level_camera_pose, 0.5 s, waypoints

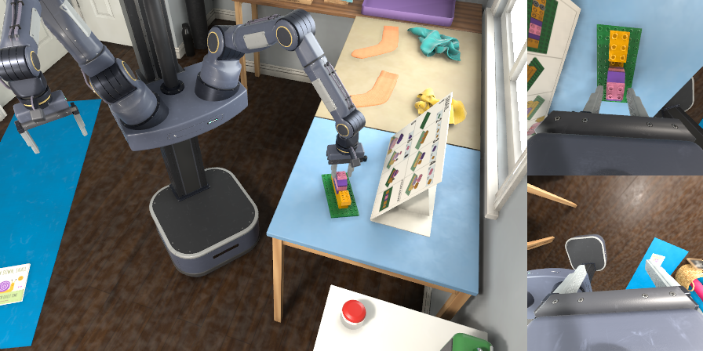R -541 704 748, 0 100 0, -86 0 -51, 110. L 235 1031 899, 0 100 0, -100 0 -7, 43. Base. Camera 1886, -2 75 66, 100 3 0
R365676437500600500414500449110 L559758475500600500400500493043 B500500500

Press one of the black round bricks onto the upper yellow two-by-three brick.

L559756475500600500400500493046
